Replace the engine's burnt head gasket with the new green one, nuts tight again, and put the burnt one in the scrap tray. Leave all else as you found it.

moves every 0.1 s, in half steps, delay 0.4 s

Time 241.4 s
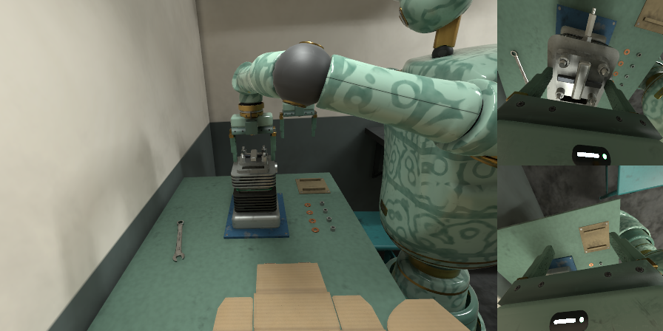C522 R543574490500600500600500495104e599519535 L501569424500600500600500495097e522508355

L517462490500498500491
L536472478
L558482462500500500488
L577492451
L586500446498500500494
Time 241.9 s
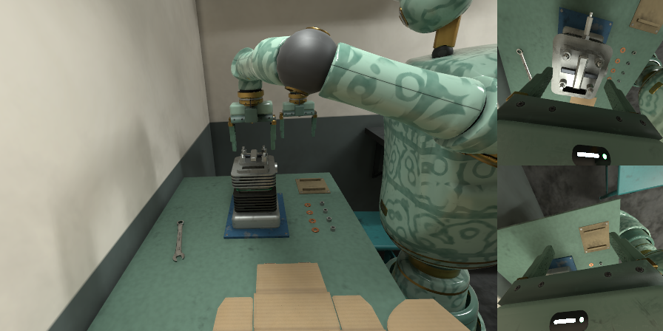C522 R543574490500600500600500495104e599519535 L501561424500600500600500495097e523504355

L588504445
L584518448498500498492
L575538453
L562560462500500498492
L551576469e487536485
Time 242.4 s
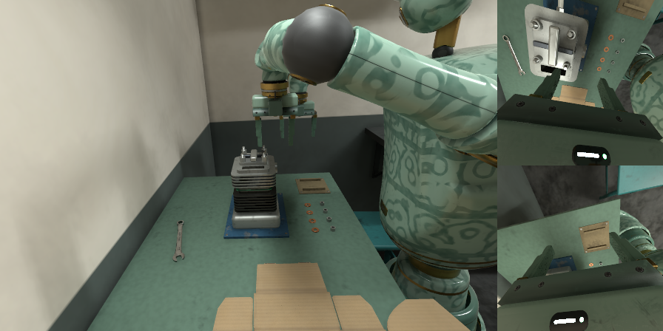C522 R543574490500600500600500495104e599519535 L518557414499600501600501496070e524499342

L536586478500500498488
L523594486
L513600491500500500490
L509602495
L508598497
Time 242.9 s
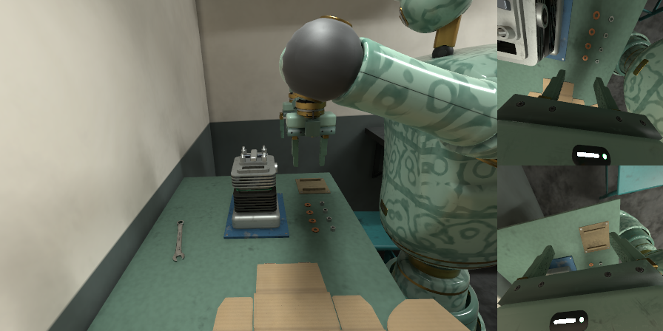C522 R543574490500600500600500495104e599519535 L537572403499600501600501496043e521507333

L506588497500500500500
L504568496
L502544498
L502522500
hold
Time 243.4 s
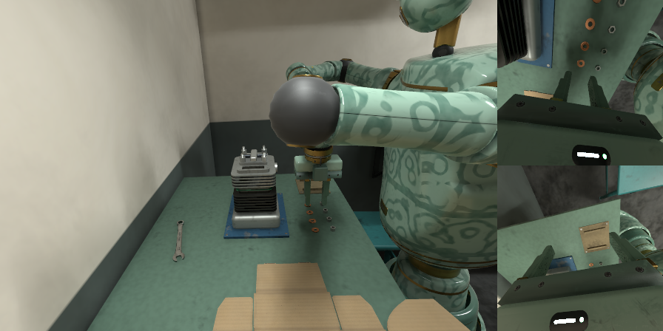C522 R543574490500600500600500495104e599519535 L541600401500600500600500496032e518524336

hold
hold
hold
hold
L500508500
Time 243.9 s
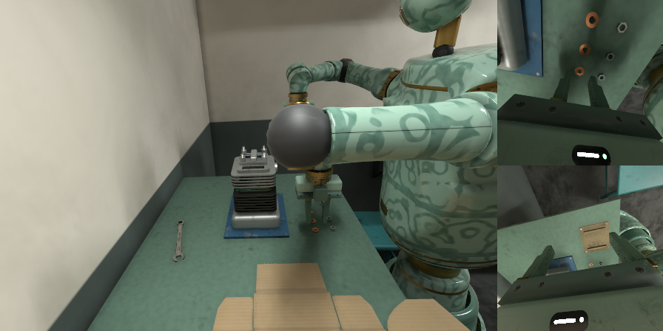C522 R543574490500600500600500495104e599519535 L541608401500600500600500496032e517528337

L500518500
L498528500
L498532500
L500526500
L502516500
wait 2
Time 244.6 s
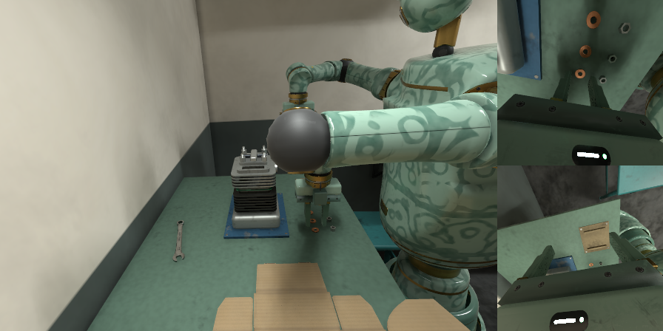C522 R543574490500600500600500495104e599519535 L541613401500600500600500496032e517532338

hold
L500500498500498500467
hold
hold
hold
hold
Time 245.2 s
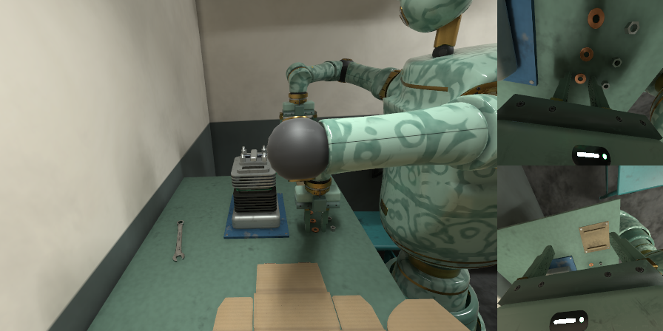C522 R543574490500600500600500495104e599519535 L541616401500600500600500496032e517533338

hold
L500496500
L500490500
L500478500
L502464500
L498450502
L489434505
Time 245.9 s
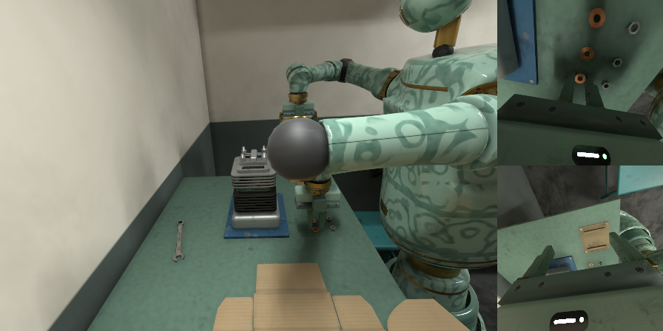C522 R543574490500600500600500495104e599519535 L541615401500600500600500496020e517532338

L483420508
L479408512
L477402514
L475400514
L472400515
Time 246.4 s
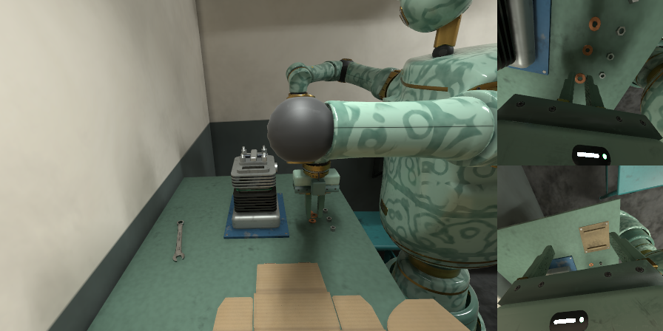C522 R543574490500600500600500495104e599519535 L538599402500600500600500497020e518522336

L468404517
L460410522
L449418527
L441434530
L430456535
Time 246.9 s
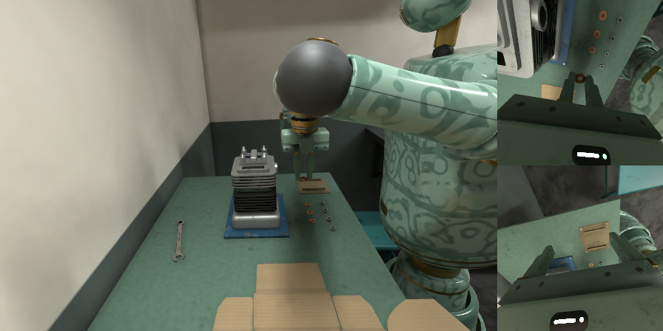C522 R543574490500600500600500495104e599519535 L531572406500600500600500497020e522506335

L430482535
L441506530
L460516520
L481518510
L496514504
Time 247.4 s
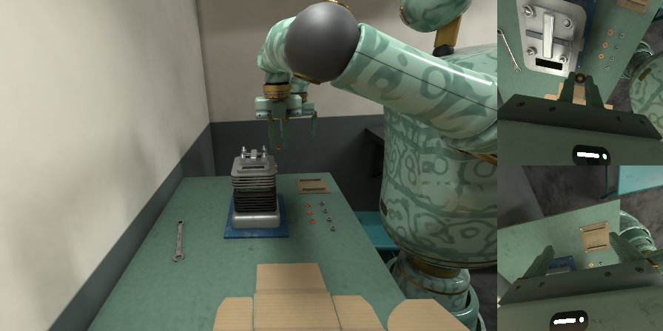C522 R543574490500600500600500495104e599519535 L513557414501600500600499497020e524499343

hold
hold
hold
hold
hold
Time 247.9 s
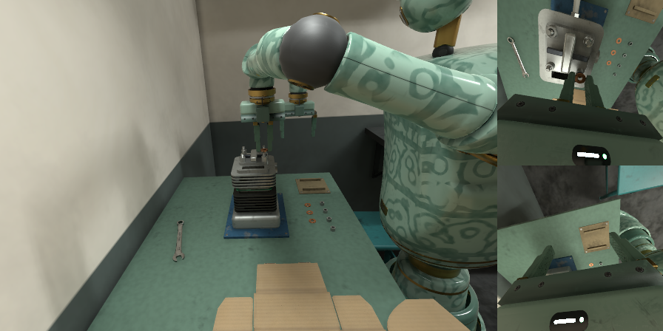C522 R543574490500600500600500495104e599519535 L508560417500600500600500497020e523501346

L500500498
L500502496
L500506496
L502506498
L502506500
L502506500
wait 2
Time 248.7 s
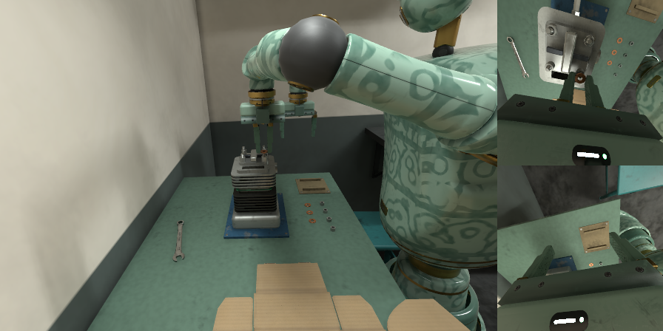C522 R543574490500600500600500495104e599519535 L508561416500600500600500497020e523502346

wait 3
L502504498
L502508498
L500510498
L500510498
L502506498
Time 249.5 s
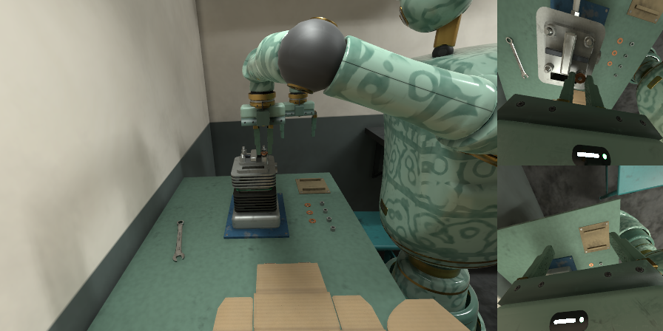C522 R543574490500600500600500495104e599519535 L508562417500600500600500497020e523503346

L502504498
hold
hold
L502504498500502500511
hold
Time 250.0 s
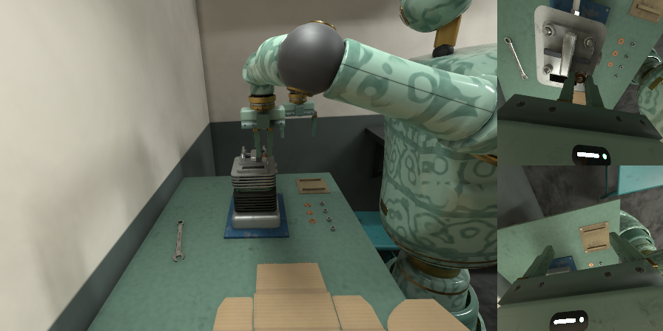C522 R543574490500600500600500495104e599519535 L508564417500600500600500497020e522503346

hold
hold
hold
hold
L500498498
L500492498
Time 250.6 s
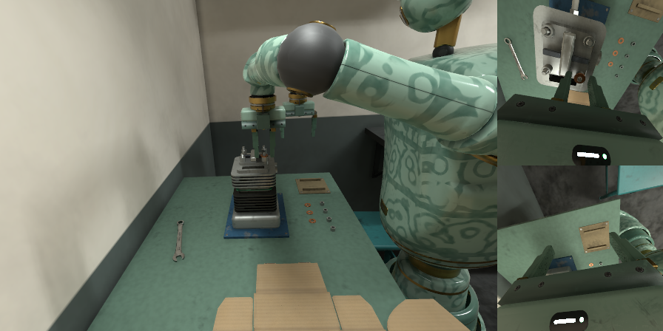C522 R543574490500600500600500495104e599519535 L508565417499600500600501496031e522504346

L500480500
L502468500
L510464499
L522468496
L541482492
L563502488
L572524487
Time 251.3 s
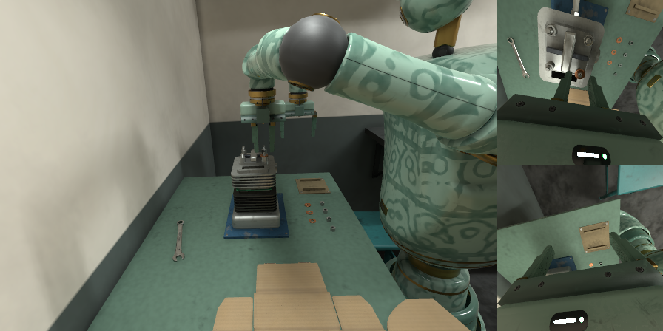C522 R543574490500600500600500495104e599519535 L509559416500600500600500496031e524500345

L569548489
L559568490
L549580491
L541590492
L535594493
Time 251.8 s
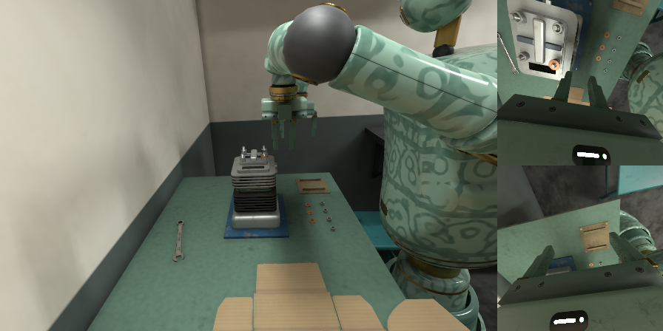C522 R543574490500600500600500495104e599519535 L524562414499600500600501496031e523501342

L533594495
L531594495
L529592495
L524582496
L518564498
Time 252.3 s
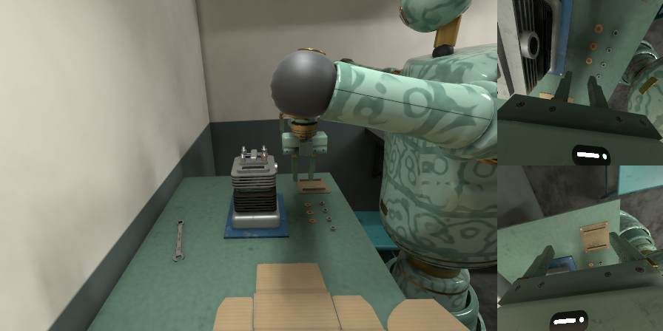C522 R543574490500600500600500495104e599519535 L535585413500600500600500496031e520511343

L512540497
L504520498
hold
hold
hold
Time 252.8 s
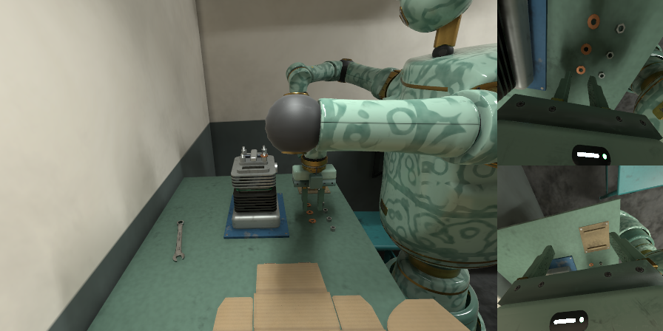C522 R543574490500600500600500495104e599519535 L541607412500600500600500496031e518527348

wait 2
L502508498
L500518498
L500528500
L500534500
L500526500
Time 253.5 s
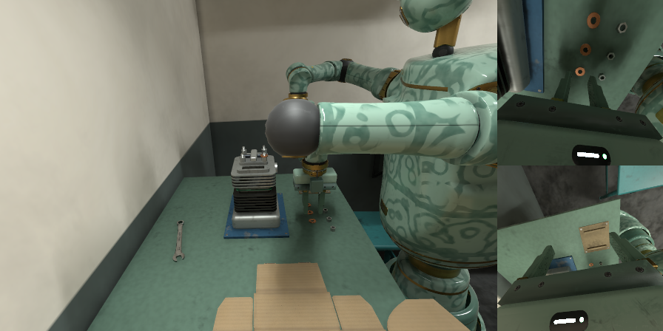C522 R543574490500600500600500495104e599519535 L541609412500600500600500496031e518528348

L502516500
hold
hold
hold
L500502500500500500469
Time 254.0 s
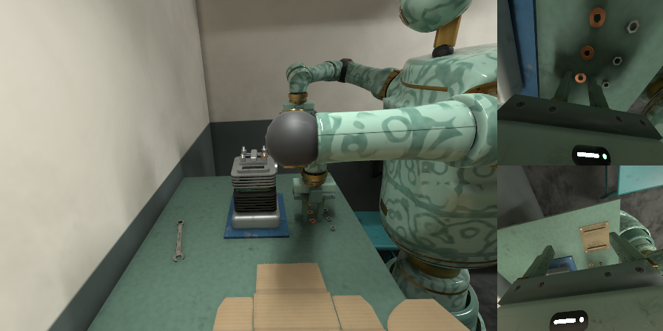C522 R543574490500600500600500495104e599519535 L541616412500600500600500496031e518533349

hold
hold
hold
hold
hold
L500498500
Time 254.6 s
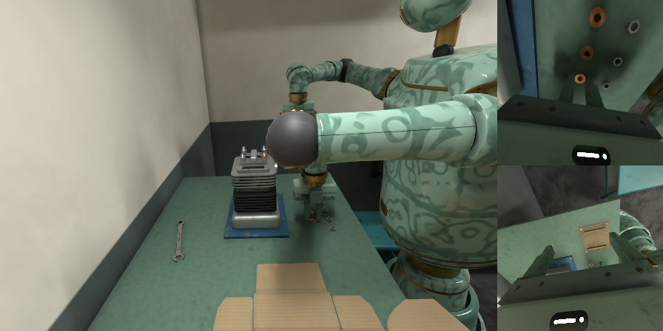C522 R543574490500600500600500495104e599519535 L541616412500600500600500496020e518533350

L500490500
L500476500
L500462498
L496446502
L487430507
L481416508
L475404510
L473398513
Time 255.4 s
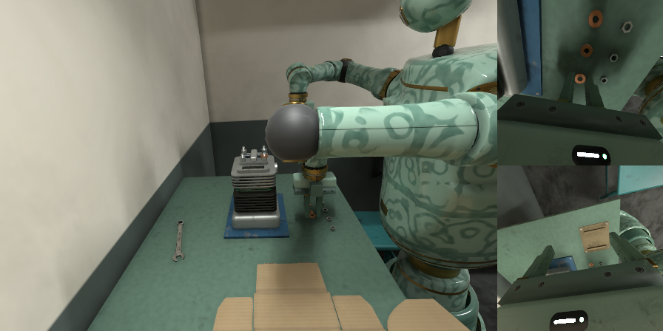C522 R543574490500600500600500495104e599519535 L540608412499600501600501496020e518527348

L473398513
L468398515
L464400516
L458410520
L447422525
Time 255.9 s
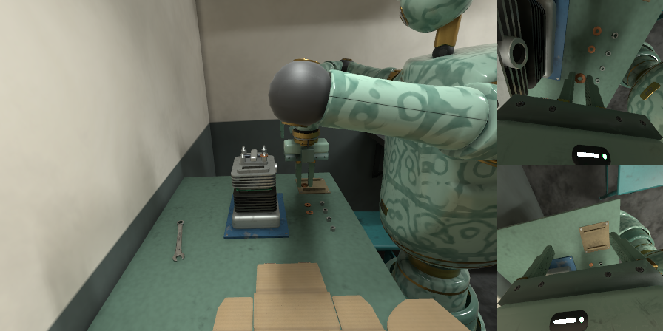C522 R543574490500600500600500495104e599519535 L534584415500600501600501496020e519515346

L433440529
L420464536
L412484539
L407496543
L414506540
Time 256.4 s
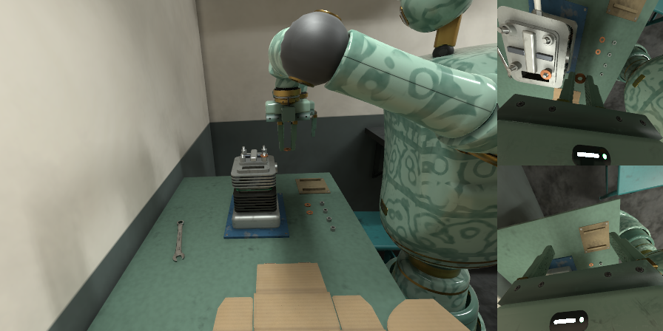C522 R543574490500600500600500495104e599519535 L522560420500600500600500496020e524500347

L429516531
L452520521
L477520510
L492514501
hold
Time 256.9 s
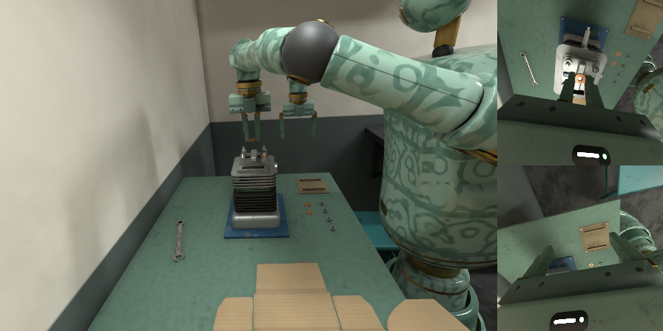C522 R543574490500600500600500495104e599519535 L498557430501600500600499496020e526501362

L500502500
hold
hold
hold
L502500498
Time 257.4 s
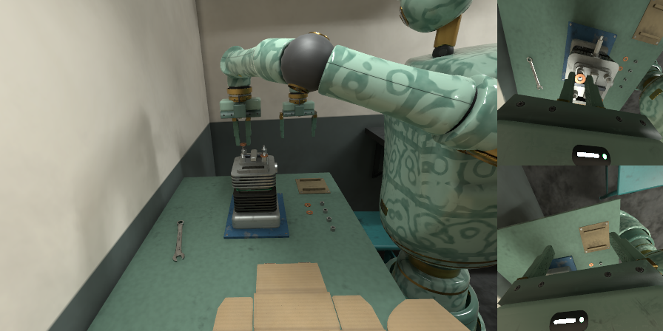C522 R543574490500600500600500495104e599519535 L493560432500600500600500496020e526505368

L502502500
L502506500
L502506500
L500506500
L500506500
hold
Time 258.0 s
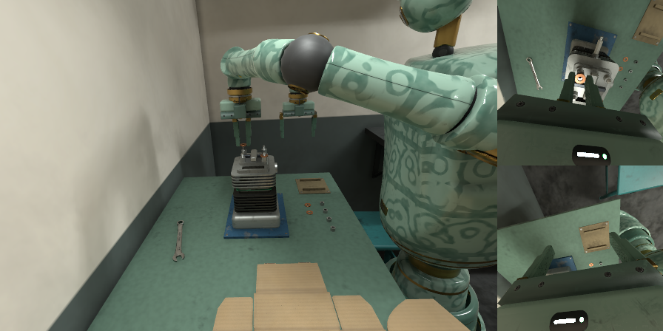C522 R543574490500600500600500495104e599519535 L493561432500600500600500496020e526506368

hold
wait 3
L502504498
L502508498
L500510500
L500510500
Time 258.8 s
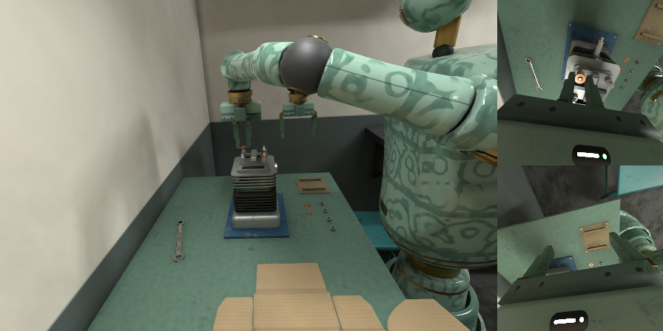C522 R543574490500600500600500495104e599519535 L493562433500600500600500496020e526506368

hold
hold
hold
L502504500500500500511
hold
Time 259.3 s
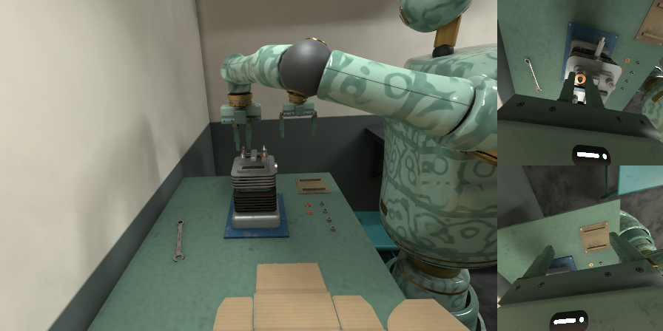C522 R543574490500600500600500495104e599519535 L493564432499600500600501496020e525507368

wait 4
L500498500
L500492500
L502480500
L502466498
L510462497
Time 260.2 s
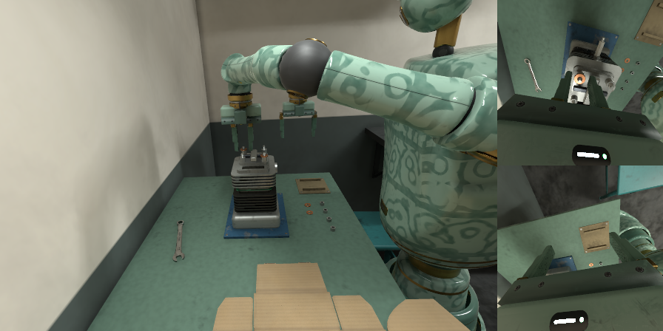C522 R543574490500600500600500495104e599519535 L493564432500600500600500496031e525507368

L525466494
L549478489
L576490482
L591502477
L597508478
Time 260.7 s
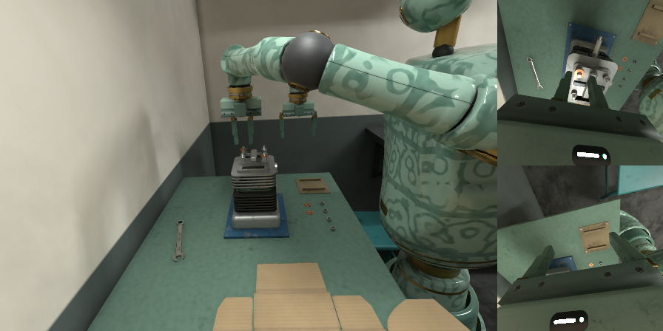C522 R543574490500600500600500495104e599519535 L495558432499600500600501496031e527503366

L593524479
L584544482
L570564485
L556580488
L543590488
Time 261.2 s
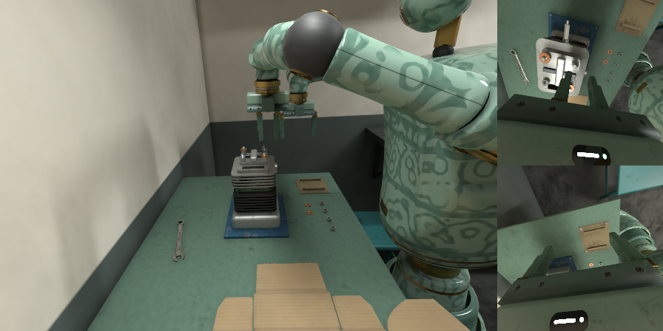C522 R543574490500600500600500495104e599519535 L514557428499600501600501496031e526499357

L537596492
L533598493
L533598493
L531592493
L527586493
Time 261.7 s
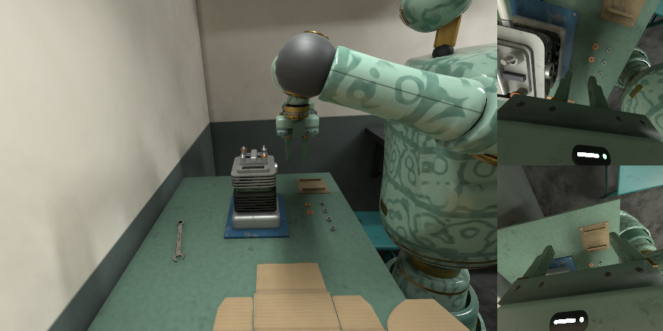C522 R543574490500600500600500495104e599519535 L532575425499600500600501496031e522507354

L519568494
L510542497
L506520499
L504506500
hold
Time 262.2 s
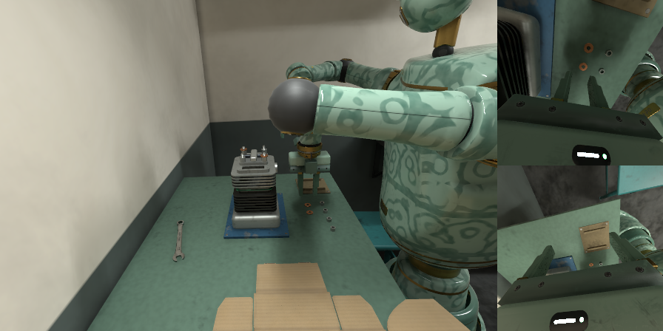C522 R543574490500600500600500495104e599519535 L540602423500600500600500496031e519523358

hold
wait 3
L500508500
L498518500
L498528500
L500534500
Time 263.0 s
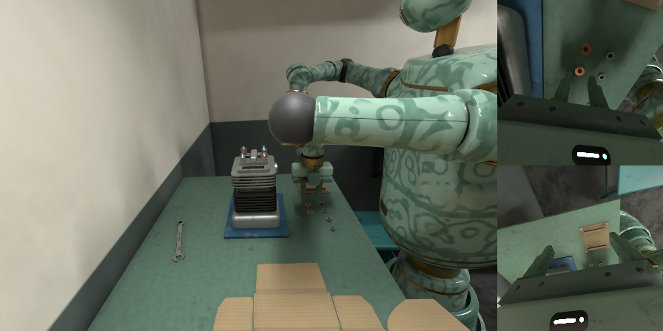C522 R543574490500600500600500495104e599519535 L542608423499600500600501496031e519527359

L500526500
L500514500
L502508500
hold
hold
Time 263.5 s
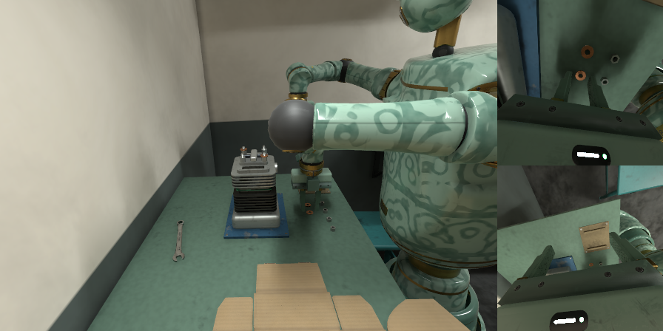C522 R543574490500600500600500495104e599519535 L542615423500600500600500496031e519531360

L502502500500500500469
hold
hold
hold
hold
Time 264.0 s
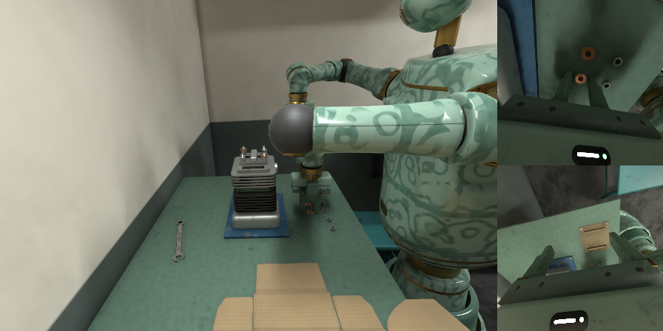C522 R543574490500600500600500495104e599519535 L541616423499600500600501496031e520532361

hold
L502498498
L502492498
L500478500
L500464500
L496448502
L490434503
L483420504
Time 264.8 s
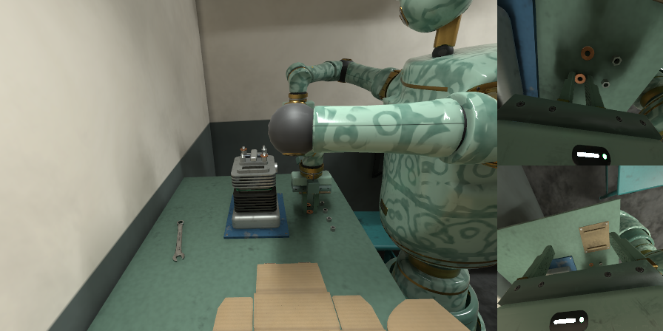C522 R543574490500600500600500495104e599519535 L542615423500600500600500496020e519531360

L477408506
L475402506
L475400508
L471402509
L467404509
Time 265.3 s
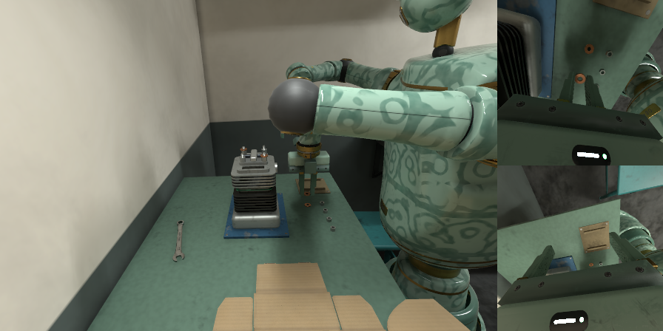C522 R543574490500600500600500495104e599519535 L539597424499600501600501496020e520521358

L461410510
L452418513
L440434518
L430454521
L430480519
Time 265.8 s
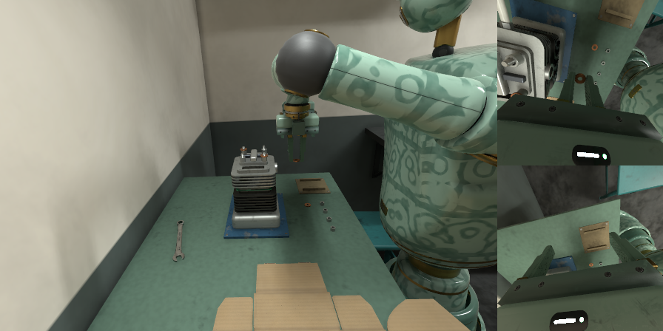C522 R543574490500600500600500495104e599519535 L529568426500600500600500496020e524503355

L438504516
L457516512
L479518506
L496512502
L500504498
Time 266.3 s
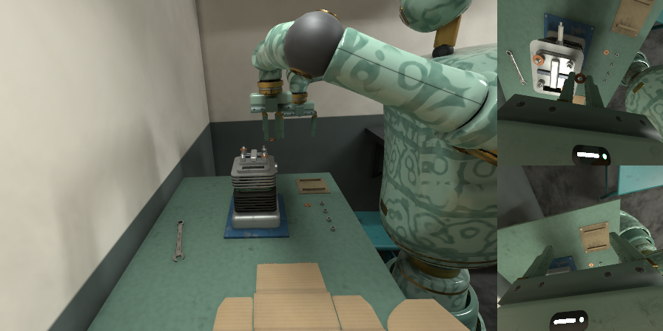C522 R543574490500600500600500495104e599519535 L513557430500600500600500496020e526499359

hold
hold
L502500500
hold
hold
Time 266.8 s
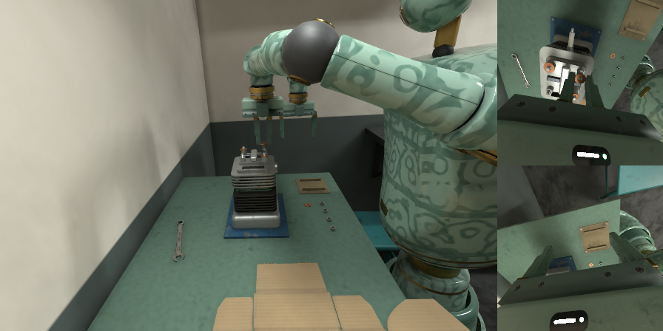C522 R543574490500600500600500495104e599519535 L508560431500600500600500496020e526501361

hold
L502502500
hold
L502504500
L500506500
L500506500
L502506500
hold
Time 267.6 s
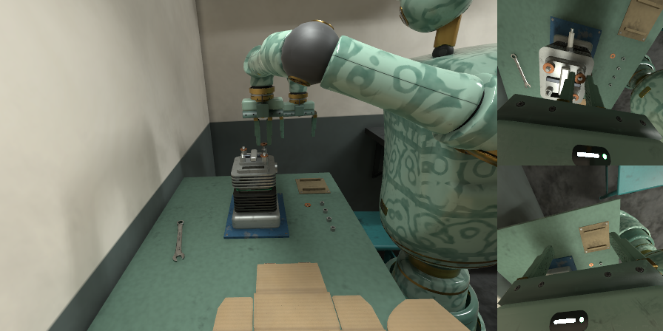C522 R543574490500600500600500495104e599519535 L508561432500600500600500496020e526501362

hold
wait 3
L500504498
L500508498
L500510500
L500510500
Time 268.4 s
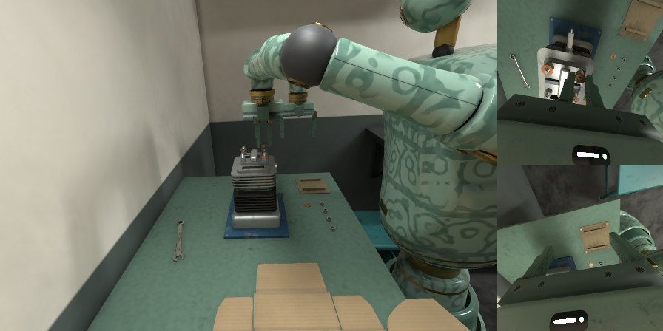C522 R543574490500600500600500495104e599519535 L508562432500600500600500496020e525502362

hold
hold
hold
L502504498500500500511
hold
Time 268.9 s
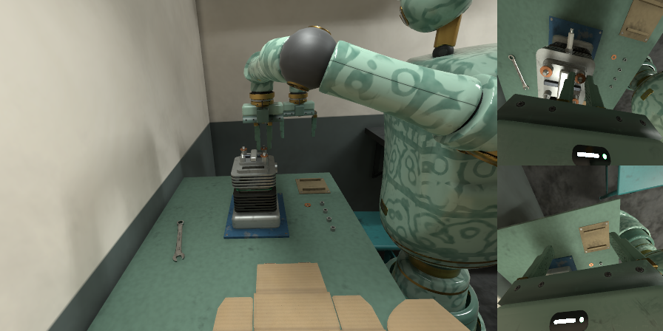C522 R543574490500600500600500495104e599519535 L508564432499600500600501496020e525503362

hold
L500502500
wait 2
L500498500
L500492500
L500480500
L502468500
L510464499
